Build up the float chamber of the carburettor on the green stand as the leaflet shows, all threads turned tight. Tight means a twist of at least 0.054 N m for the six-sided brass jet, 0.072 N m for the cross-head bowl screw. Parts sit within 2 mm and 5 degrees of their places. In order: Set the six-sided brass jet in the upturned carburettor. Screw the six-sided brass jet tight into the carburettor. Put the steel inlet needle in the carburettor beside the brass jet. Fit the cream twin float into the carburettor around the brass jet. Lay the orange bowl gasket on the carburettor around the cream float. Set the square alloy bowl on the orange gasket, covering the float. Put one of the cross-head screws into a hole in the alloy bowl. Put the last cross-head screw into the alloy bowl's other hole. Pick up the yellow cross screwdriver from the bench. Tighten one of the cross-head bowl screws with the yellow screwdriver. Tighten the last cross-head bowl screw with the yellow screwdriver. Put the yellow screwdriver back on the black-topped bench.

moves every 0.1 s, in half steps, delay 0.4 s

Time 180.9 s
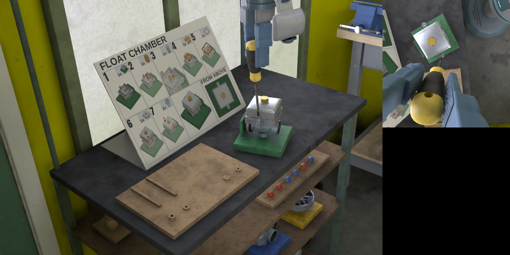C531 R534619519500600499557500418032e626554495

R506504508500434500500
R504504505500464500500
R503502501
hold
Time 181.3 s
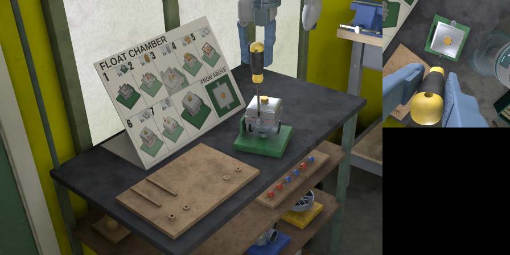C531 R536619521500600500598500482032e627554495

R502498499501500502500
hold
hold
R504498500
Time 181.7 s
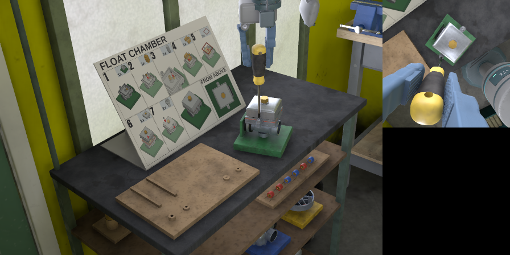C531 R536620521500600500600500498032e627554496

R504500500
R504502500
R503502501
R503504501
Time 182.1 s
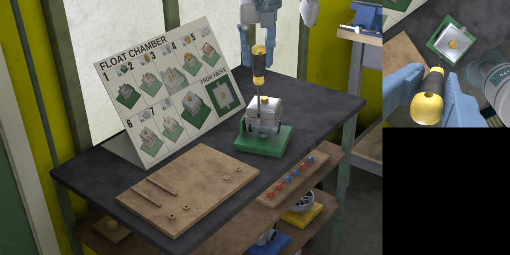C531 R536621521500600500600500498032e627554495

R502506499500502500500
R503504497500520500500
R501500493502544499500
R500500491499572498500
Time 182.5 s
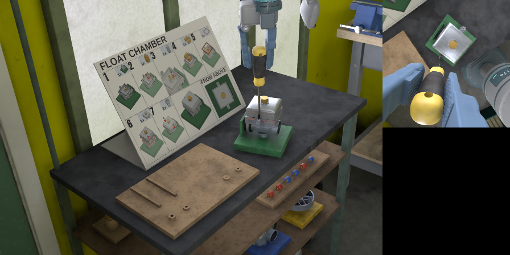C531 R536622522500600500600500498032e627554496

R498500490499594498500
R493500490500604500500
R491500491500604500500
R490500493500604500500
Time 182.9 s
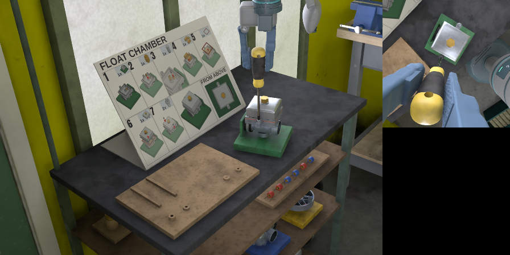C531 R536622520500600500592500460032e627554495

R489500496500606500500
R488500499500606500500
R489500500501604502500
R489500505501604502500
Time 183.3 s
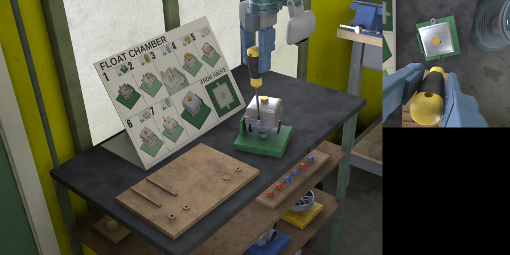C531 R533622518500600500538500407032e625554495

R490500507501606502500
R491500510501606502500
R494500511501602502500
R496500511501584502500
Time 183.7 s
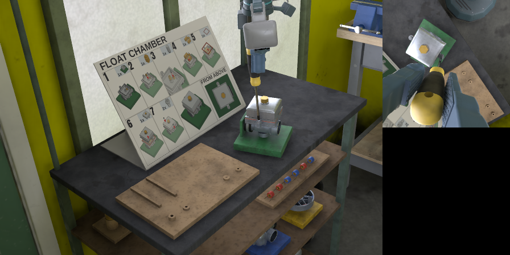C531 R531622518500600500471500404032e622555496

R497500508503560501500
R500500504503532501500
hold
R503500501501504502500
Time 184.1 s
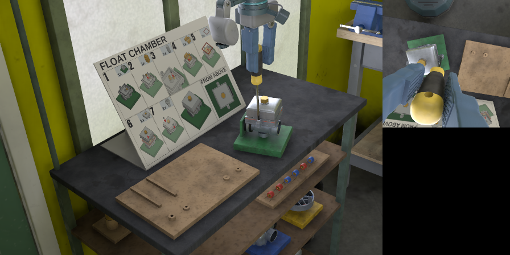C531 R529622520500600499415500447032e620556497

hold
hold
R502500504500516500500
R501500506500536500500
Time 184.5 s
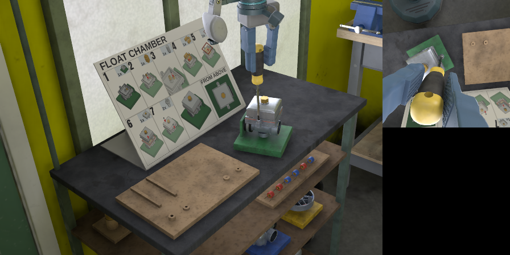C531 R529622521500600500409500460032e620556497

R501500508502558499500
R502500510503570501500
R504500509503564501500
R504500509501548502500
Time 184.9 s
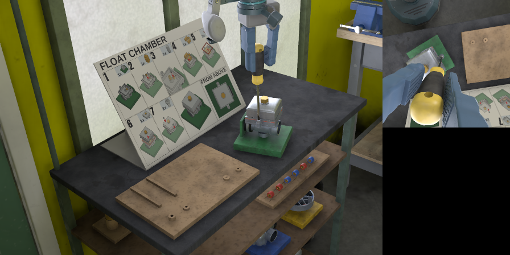C531 R528622522501600499403500476032e620557497

R502500505501528502500
hold
hold
R504500505501526502500
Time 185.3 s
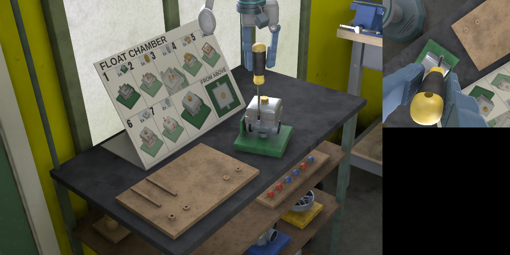C531 R528622523500600500401500513032e620557498

R505500507501544502500
R505500507501536502500
hold
hold
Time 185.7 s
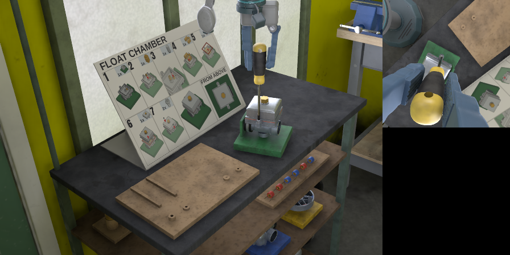C531 R529622523500600500403500524032e620557498

hold
R503496501502494499500
R500492500502488499500
R502486499503488501500
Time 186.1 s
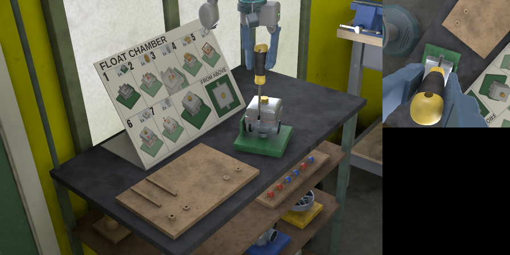C531 R529622524500600499408500538032e620557498

R504480498501492502500
R504472500
R503468501
R503478501
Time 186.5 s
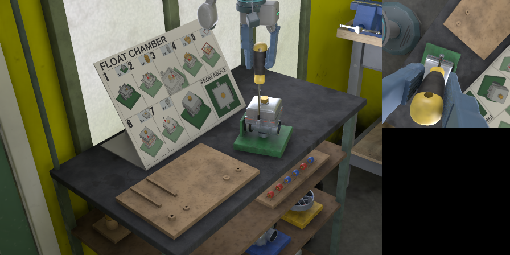C531 R528621524500600500405500533032e620557498

hold
R502496499
hold
R503494501500496500500
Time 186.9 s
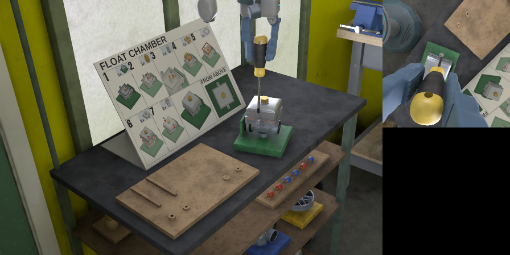C531 R529616524500600500405500531032e620557498

R506476504500478500500
R509456509500456500500
R512454512500436500500
R513466514500422500500
R514476516500414500500
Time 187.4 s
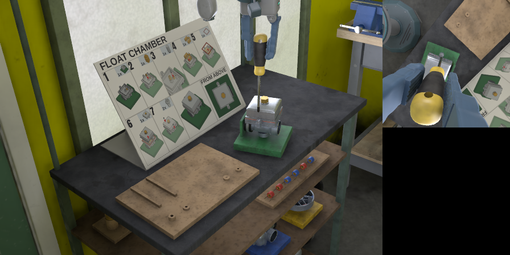C531 R529616524500600500404500528032e620557498

R514480516500412500500
R514484516498414501500
R514488518499414498500
R514490518499414498500
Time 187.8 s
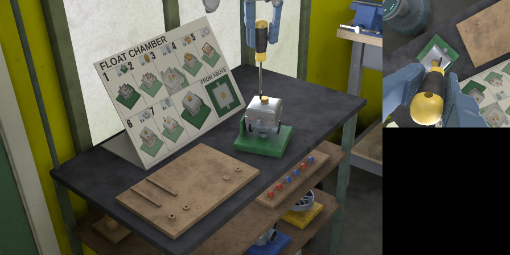C531 R531608526500600500402500479032e620556499

R514490518500414500500
R514492518500414500500
R514494518500414500500
R514496516500414500500
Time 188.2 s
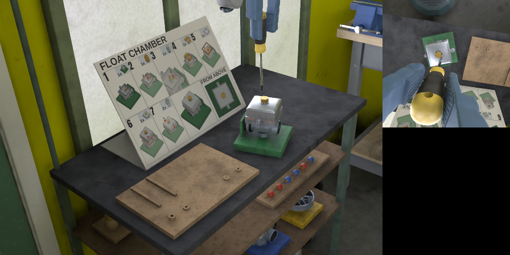C531 R533605531500600500441500419032e621556500

R514496518500414500500
R514496518500414500500
R514498518500412500500
R514500518500412500500
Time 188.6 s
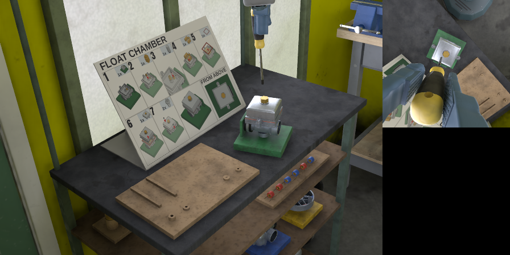C531 R535604534500600500492500400032e623556501

R514502518502414499500
R514504516502414499500
R514504516500414500500
R514504516500414500500
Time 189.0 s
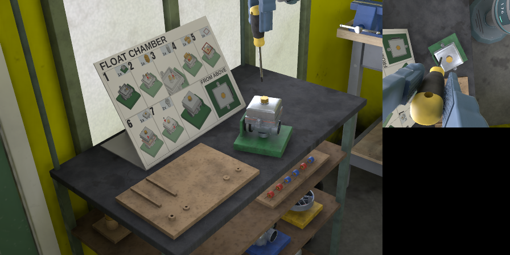C531 R538604538500600499554500416032e624556501

R514506516500414500500
R514508516500412500500
R514510516500412500500
R513514514501414502500
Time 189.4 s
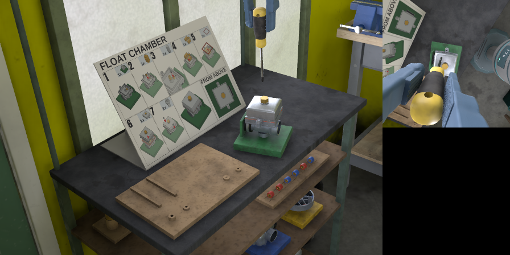C531 R541606542500600500596500472032e625555502

R512518512501416502500
R511524510500422500500
R508530508500434500500
R504530505500460500500
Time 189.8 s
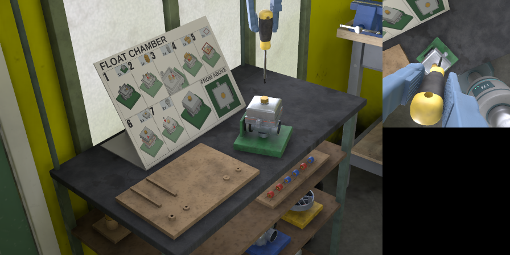C531 R543608545500600500596500528032e627555503

R504524500
R504518498
R502514499
R502508499
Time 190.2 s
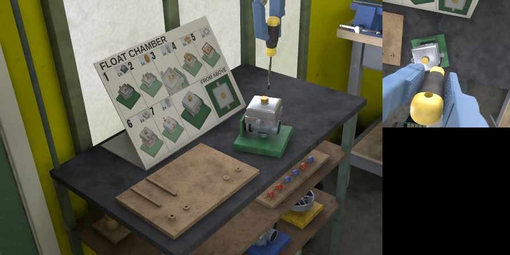C531 R544614547500600500569500572032e628555503

R502504499
R502500499500498500500
hold
hold
